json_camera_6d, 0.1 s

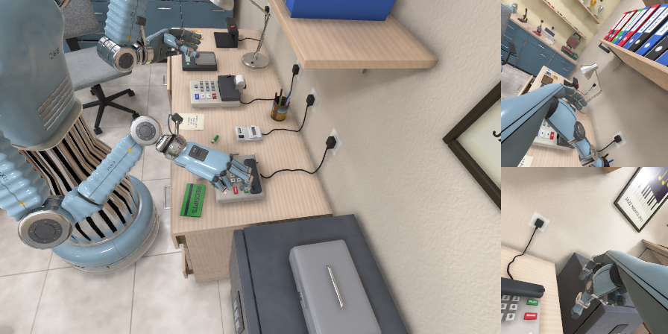R -56 38 708, 14 59 80, 94 17 -29, 61, tips 16 50 128, 26 128 127, 6 127 127, -9 63 72, -21 61 63. L -170 -374 802, 94 15 30, 11 69 -71, 108, tips 16 -23 126, 25 -155 127, 7 -155 127, -11 -156 122, -28 -156 103. Camera 759, 11 -60 -79
{"right": {"position": [-0.056, 0.038, 0.708], "rotation": [0.302, -0.790, 0.534, 0.943, 0.167, -0.287], "gripper": 0.061, "thumb": [0.016, 0.050, 0.128], "index": [0.026, 0.128, 0.127], "middle": [0.006, 0.127, 0.127], "ring": [-0.009, 0.063, 0.072], "little": [-0.021, 0.061, 0.063]}, "left": {"position": [-0.170, -0.374, 0.802], "rotation": [0.316, -0.705, -0.635, 0.113, 0.692, -0.713], "gripper": 0.108, "thumb": [0.016, -0.023, 0.126], "index": [0.025, -0.155, 0.127], "middle": [0.007, -0.155, 0.127], "ring": [-0.011, -0.156, 0.122], "little": [-0.028, -0.156, 0.103]}}

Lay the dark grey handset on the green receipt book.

{"right": {"position": [-0.037, 0.024, 0.730], "rotation": [0.179, -0.820, 0.543, 0.983, 0.121, -0.141], "gripper": 0.061, "thumb": [0.016, 0.050, 0.128], "index": [0.026, 0.128, 0.127], "middle": [0.006, 0.127, 0.127], "ring": [-0.010, 0.063, 0.071], "little": [-0.020, 0.061, 0.062]}, "left": {"position": [-0.170, -0.373, 0.802], "rotation": [0.316, -0.705, -0.635, 0.112, 0.692, -0.713], "gripper": 0.108, "thumb": [0.016, -0.023, 0.126], "index": [0.025, -0.155, 0.127], "middle": [0.007, -0.155, 0.127], "ring": [-0.011, -0.156, 0.122], "little": [-0.028, -0.156, 0.103]}}
